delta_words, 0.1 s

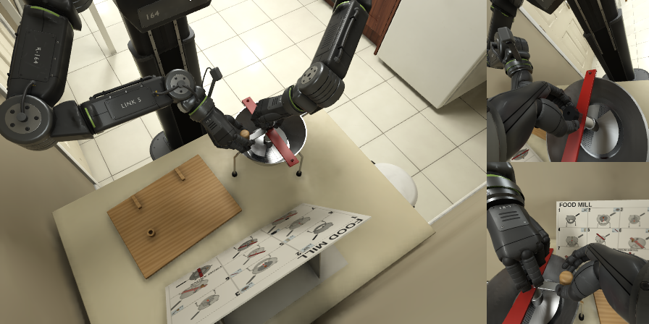R -2 674 433, 63 75 21, 31 0 -95, 29, tips 13 19 104, 20 60 106, 5 60 105, -9 34 55, -18 33 50. L 55 675 471, 0 100 0, 98 0 -21, 20, tips 13 -23 104, 20 -56 105, 5 -55 105, -8 -35 47, -18 -35 42. Base. Camera 857, -1 88 47, 100 1 0

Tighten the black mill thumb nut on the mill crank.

R right 0 close 1t500501501i500500500m500500500r500500500l500500500 L right 0 tipaway 0 close 15t500495499i499503499m500502499r500501500l500500501 B500500500
